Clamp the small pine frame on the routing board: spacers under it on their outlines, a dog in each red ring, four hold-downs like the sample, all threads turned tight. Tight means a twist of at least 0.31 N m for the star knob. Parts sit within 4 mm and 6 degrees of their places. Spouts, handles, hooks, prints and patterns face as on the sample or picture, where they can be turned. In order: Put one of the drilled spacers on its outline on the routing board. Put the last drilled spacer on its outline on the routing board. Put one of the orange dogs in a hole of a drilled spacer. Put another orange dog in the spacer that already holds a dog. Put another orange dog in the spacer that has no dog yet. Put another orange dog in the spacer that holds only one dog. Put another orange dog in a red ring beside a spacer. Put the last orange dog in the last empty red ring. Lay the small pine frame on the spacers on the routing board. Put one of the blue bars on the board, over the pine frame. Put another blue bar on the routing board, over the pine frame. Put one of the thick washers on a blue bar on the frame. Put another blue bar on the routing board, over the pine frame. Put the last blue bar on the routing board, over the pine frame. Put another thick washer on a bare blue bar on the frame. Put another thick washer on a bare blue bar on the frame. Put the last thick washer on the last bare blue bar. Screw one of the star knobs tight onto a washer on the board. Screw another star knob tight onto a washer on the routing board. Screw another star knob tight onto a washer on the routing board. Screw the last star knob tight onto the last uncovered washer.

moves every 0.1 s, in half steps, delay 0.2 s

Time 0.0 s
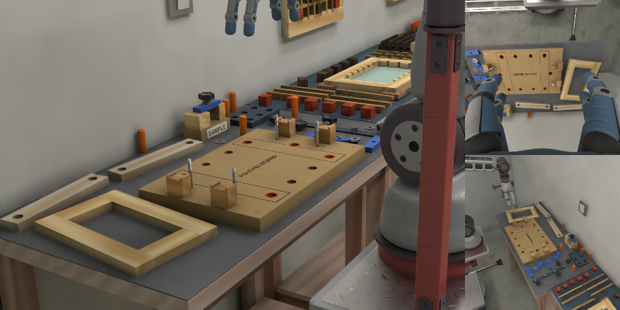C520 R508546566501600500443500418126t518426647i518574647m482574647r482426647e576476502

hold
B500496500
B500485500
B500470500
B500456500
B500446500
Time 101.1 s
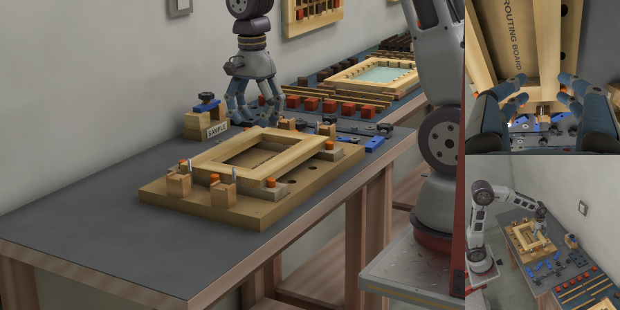C520 R506607628501600499420502560048t519468647i518532647m482532646r482467646e566496575

R575502576501508498500
R575504576501508498500
R575510576502506501500
R570520572502506501500
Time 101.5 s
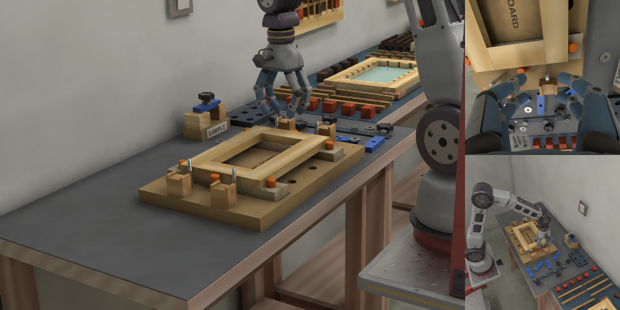C520 R522608644501600498423502564049t519468646i518532647m482532646r482467647e570497580

R556540557503506499500
R536558538501504498500
R517556518
R506542506
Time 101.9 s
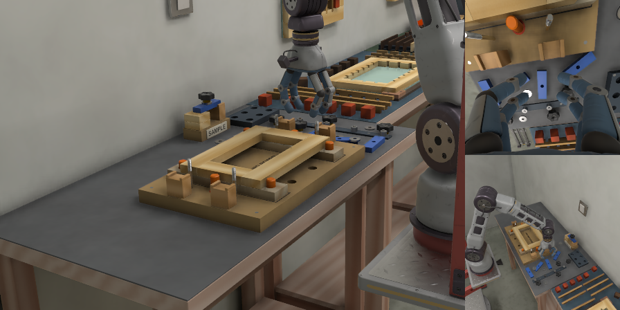C520 R535614657500600499426501567049t519468646i518532647m482532646r482467647e573498588

R500522500
hold
hold
R499506497t500501500i500498500m500499500r500502500
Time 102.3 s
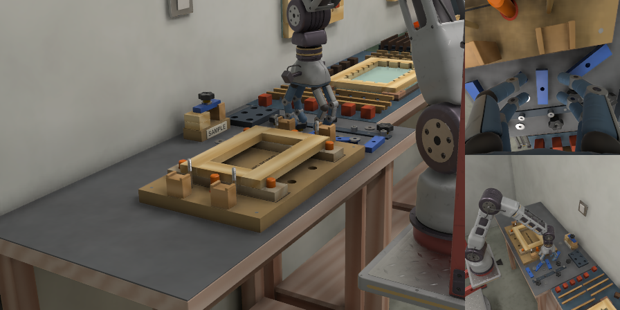C520 R536621659501600499426501568049t519468646i518532647m482532646r482467647e571501594

R499514497t500504500i500495500m500495500r500505500
R499524497502500501500i500495500r500505500
R500530500t500504500i500495500m500495500r500505500
R500528500t500502500i500499500m500499500r500501500
R500520500t500509498i500487497m500487497r500513497
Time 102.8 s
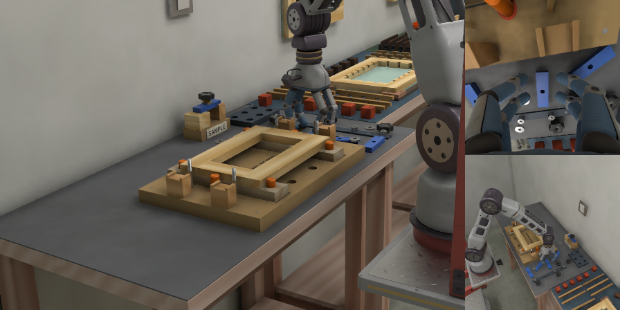C520 R536624658501600499426501568042t519471646i518529647m482529646r482471647e570502595

R500510500t500501500i500499500m500499500r500501500
Rt500504500i500494499m500494499r500506499
R500500500t500498501i500504501m500504501r500496501
Rm500503501
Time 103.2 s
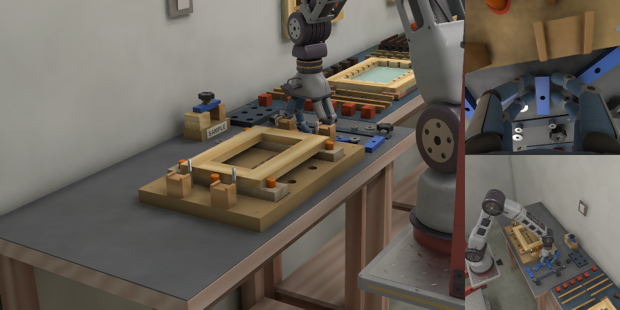C520 R536629658500600500426500568028t519477645i518521645m482521645r482479645e569503597

Rt500500501i500500501m500501501r500500501
R500502500t500504501i500496501m500496501r500504501
Rt500505500
R502502501t500506500i500495500m500495500r500505500
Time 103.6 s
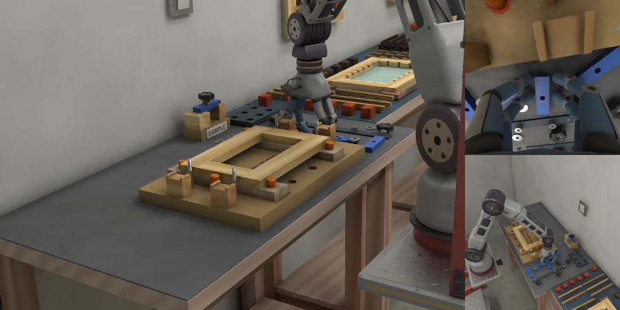C520 R536629658500600500426500568032t519475647i518524646m482524646r482476646e569503597

Rt500506500i500495500m500494500r500505500
Rt500505499i500492498m500493498r500508498
Rt500510495i500483493m500484493r500516493
Rt500516492i500475488m500476489r500524489
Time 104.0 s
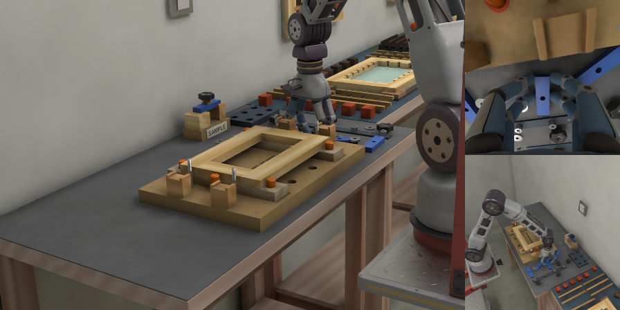C520 R536629659500600500426500568022t519481647i518519647m482519647r482481647e569503597

hold
Rt500516493
R500498500r500523489
R500490500
R500480500
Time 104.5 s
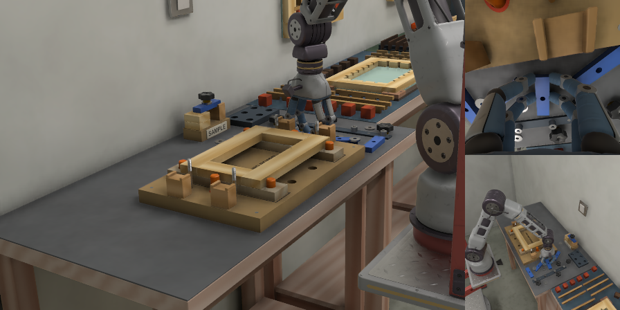C520 R536629659500600500426500568018t519483646i518517646m482517646r482483646e569503597

R498464499
R496446500500498500500
R481426497500494500500
R463418494500492500500
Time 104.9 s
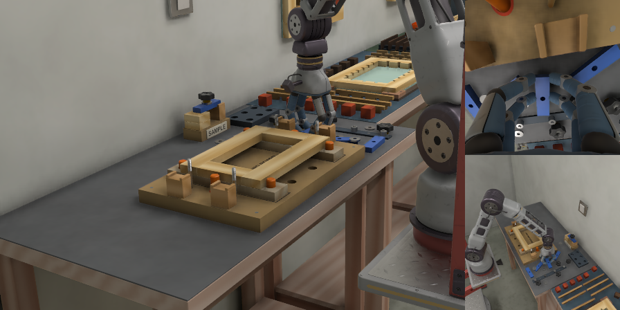C520 R536626659500600500426500568018t519483646i518517646m482517646r482483646e570502595

R441426487500490500500
R425442478500490500500
R426460456500490500500
R436474434500490500500
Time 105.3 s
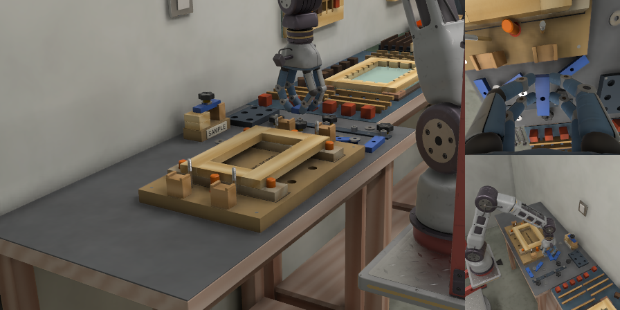C520 R531611658500600500423500564018t519483646i518517646m482517646r482483646e571499588

R453488423500492500500
R468500424500494500500
R483508443497496501500
R491512466
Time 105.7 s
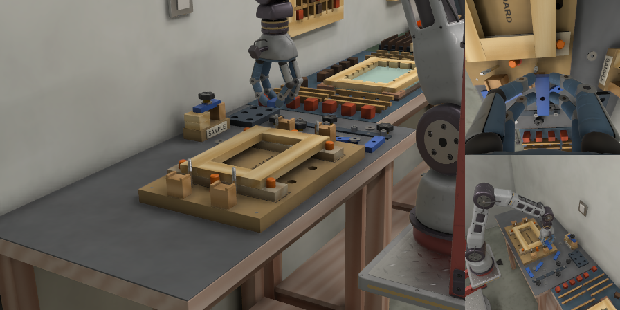C520 R515603645501600501419500558018t519483646i518517646m482517646r482483646e569497581

R496510486
R500504496500500500500
hold
hold
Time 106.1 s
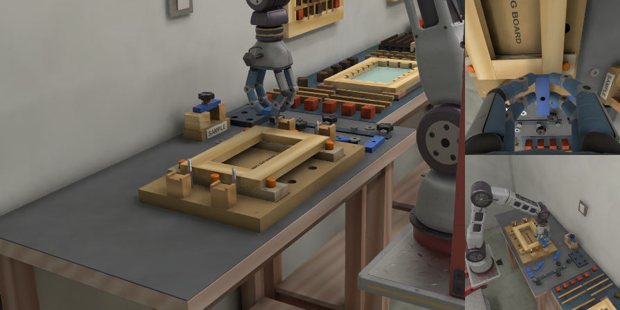C520 R513605636501600500418501557018t519483646i518517646m482517646r482483646e569496577

hold
R497500501
R497504501503500499500
R498508499
R501510498
R500510500
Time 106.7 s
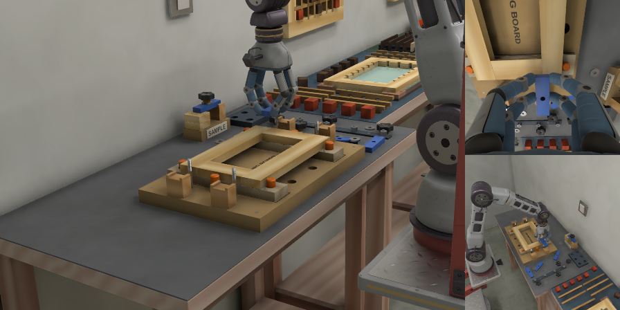C520 R513606637501600500418500557018t519483646i518517646m482517646r482483646e569496578

R500510500
R500512500
R500512500
R500512500
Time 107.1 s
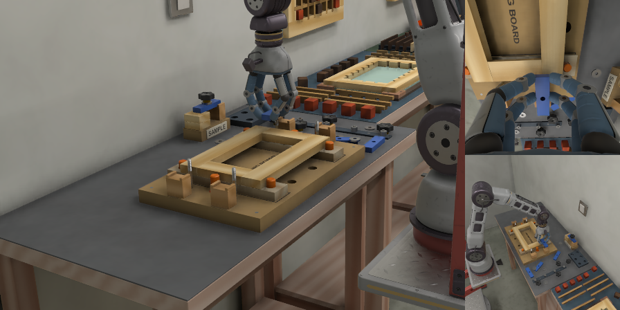C520 R513608637501600501418500557018t519483646i518517646m482517646r482483646e568496578

R500510500
R500510500
R500512500
R500512500
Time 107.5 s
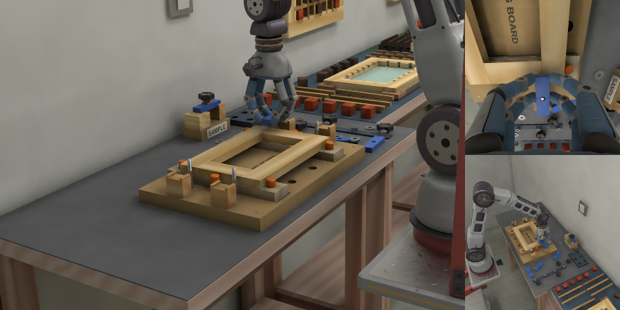C520 R513611637501600501418500557018t519483646i518517646m482517646r482483646e568497579

R500510500
hold
hold
hold
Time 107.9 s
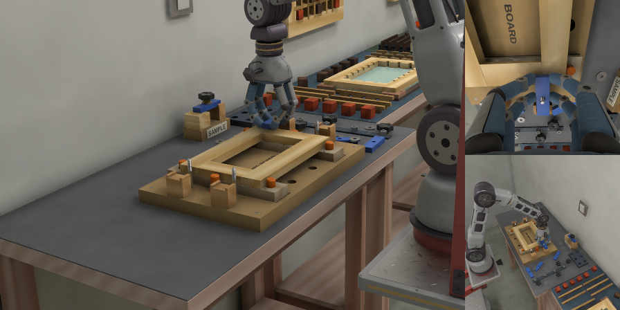C520 R513613637501600501418500557018t519483646i518517646m482517646r482483646e567497580

Rt500510496i500484494m500484494r500515494
R500498500t500502499i500496499m500496499r500504499
Rt500499500i500501500m500501500r500499500
hold
Ri500501500m500501500
R500498500t500499500r500500499
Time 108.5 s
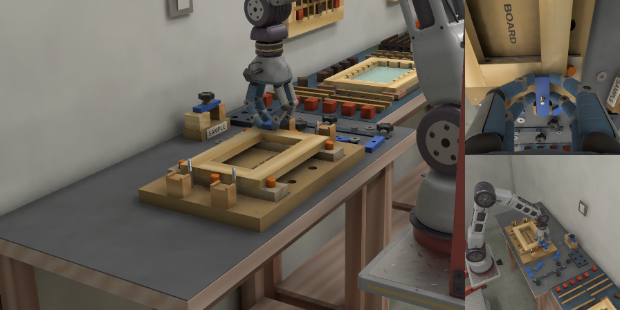C520 R513613637501600501418500557022t519481646i518519647m482519647r482481647e567497580

R500486500t500496500i500503500m500503500r500497500
R502470501500502500500r500496500
R502450508500514500500t500498500i500503500
R503440520500530500500m500502500
R506462544500546500500t500499500
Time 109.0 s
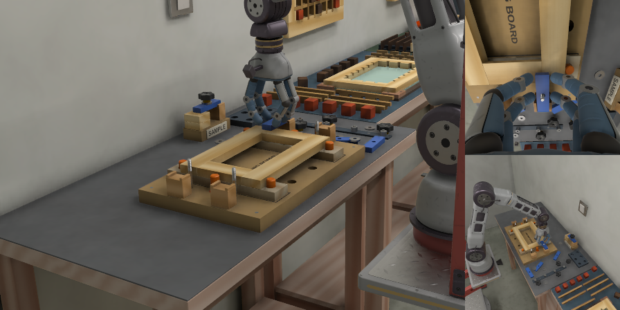C520 R513611637501600501418500557026t519478646i518521647m482521647r482479646e568497579

R511494567500558500500i500501500
R515522578499562502500
R513534577499562502500
R512542575500562500500
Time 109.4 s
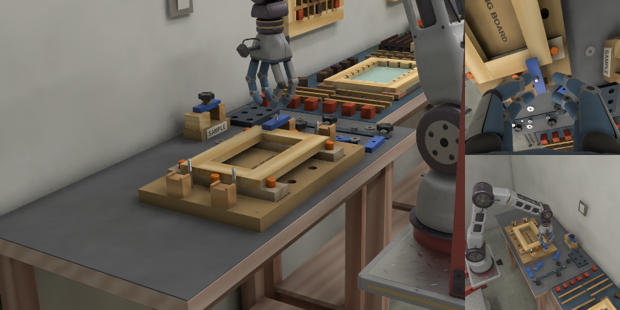C520 R514602643501600501434500575030t519477646i518523647m482523647r482477646e569497581

R511546572500560500500
R511550565500554500500
R510554553500544500500
R506546531502526501500
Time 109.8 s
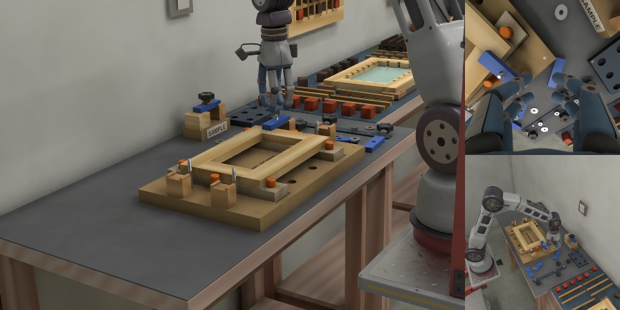C520 R517611661501600500479501598031t519476646i518524647m482523647r482477646e564503593

R501536512
R499520502
hold
R501500498500500500500
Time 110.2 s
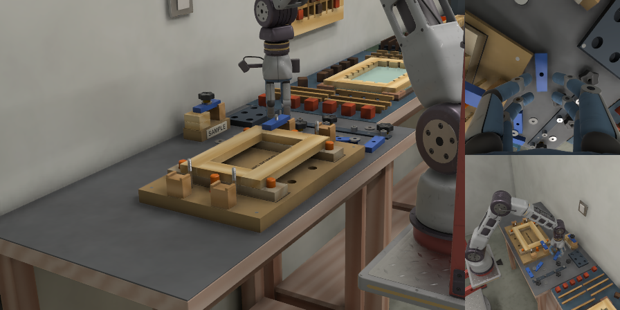C520 R518620668500600500501500600031t519476646i518524647m482523647r482477646e561507601

hold
hold
R500506500
R500514500
R500526500
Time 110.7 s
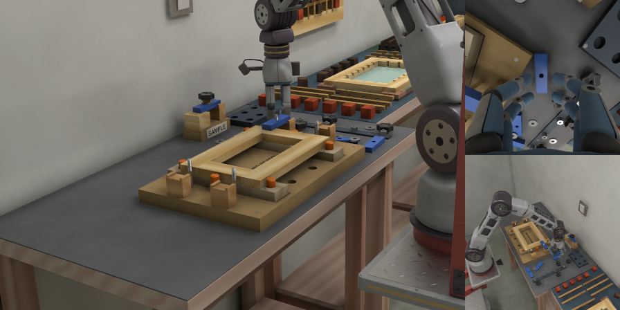C520 R518621668500600500501500600031t519476646i518524647m482523647r482477646e561508602

R500530500
R500526500
R500518500
R500510500
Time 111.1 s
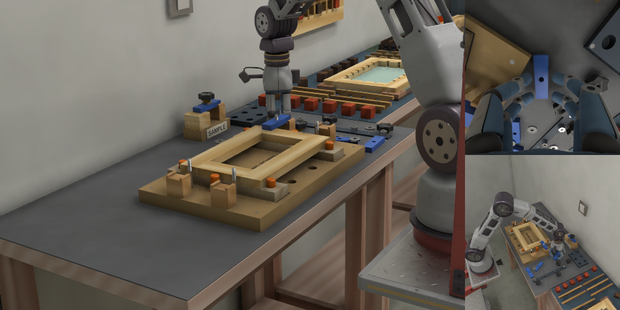C520 R518627668500600499500501600031t519476646i518524647m482523647r482477646e560509603

hold
R500502500
Rt500498501
Rt500500501i500498500m500498500r500501500
R501504498t500504501i500495500m500495500r500504500
R501508498i500495500m500495500
Rt500505500i500495500m500495500r500504500
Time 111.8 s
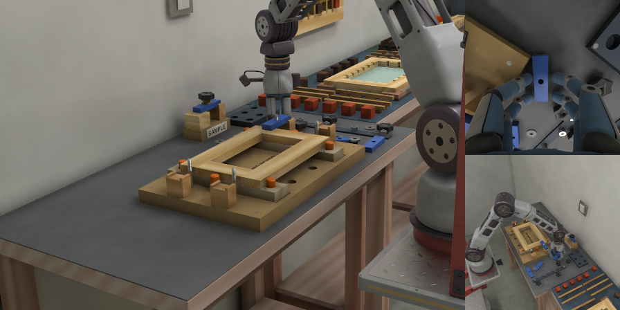C520 R518628668500600499500501600030t519477646i518523647m482523647r482477646e560510605

Rt500501500i500496500m500496500r500504500
Rt500503499i500495499m500496499r500504499
Rt500510496i500486494m500487494r500513495
Rt500516493i500477490m500478490r500521491
